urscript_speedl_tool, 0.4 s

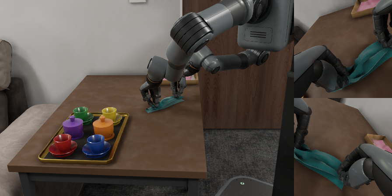R 119 557 1370, -7 98 -16, -68 7 73, 0, tips 18 46 121, 24 55 124, 6 52 123, -14 43 57. L 13 558 1281, 16 99 3, 57 -7 -82, 0, tips 15 -39 123, 24 -51 125, 6 -53 122, -14 -43 56. Base. Camera 584, -2 38 92, 100 4 0

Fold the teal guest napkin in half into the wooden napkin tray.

speedl(in_tool([0.000, 0.000, 0.000, 0.03, -0.01, 0.00]), a=5) # right
rq_move(166) # right
set_thumb([-0.008, -0.101, 0.023]) # right
set_index([0.005, 0.065, 0.011]) # right
set_middle([0.000, 0.073, 0.014]) # right
set_ring([0.000, -0.005, 0.017]) # right
speedl(in_tool([0.003, -0.001, 0.002, -0.02, -0.01, 0.00]), a=5) # left
rq_move(165) # left
set_thumb([-0.007, 0.107, 0.026]) # left
set_index([0.008, -0.093, 0.015]) # left
set_middle([0.000, -0.066, 0.014]) # left
set_ring([0.000, 0.004, 0.023]) # left
set_base([0.000, 0.000, 0.000])
